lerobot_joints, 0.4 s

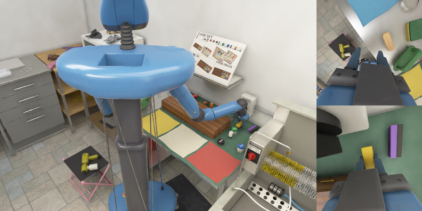R joints 72 25 76 10 -84 -26, 282 -733 899, 25 -23 -94, -71 -70 -2, 29. L joints -1 14 114 -1 -109 1, 545 221 1007, 35 0 -94, -1 -100 0, 50. Torso joints 722. Base. Camera -1072 -182 1949, 83 4 -56, 5 -100 0
{"right_j1.pos": 72.2, "right_j2.pos": 24.9, "right_j3.pos": 76.2, "right_j4.pos": 9.5, "right_j5.pos": -84.5, "right_j6.pos": -25.8, "right_grip.pos": 31, "left_j1.pos": -1.4, "left_j2.pos": 14.5, "left_j3.pos": 114.4, "left_j4.pos": -1.0, "left_j5.pos": -109.0, "left_j6.pos": 0.5, "left_grip.pos": 54, "t1.pos": 721.9, "forward.pos": 0.0, "left.pos": 0.0, "turn_left.pos": 0.0}

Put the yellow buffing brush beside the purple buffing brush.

{"right_j1.pos": 75.7, "right_j2.pos": 27.0, "right_j3.pos": 69.9, "right_j4.pos": 10.5, "right_j5.pos": -80.8, "right_j6.pos": -30.1, "right_grip.pos": 26, "left_j1.pos": -1.4, "left_j2.pos": 14.5, "left_j3.pos": 114.3, "left_j4.pos": -1.0, "left_j5.pos": -109.0, "left_j6.pos": 0.5, "left_grip.pos": 54, "t1.pos": 721.9, "forward.pos": 0.0, "left.pos": 0.1, "turn_left.pos": 0.0}
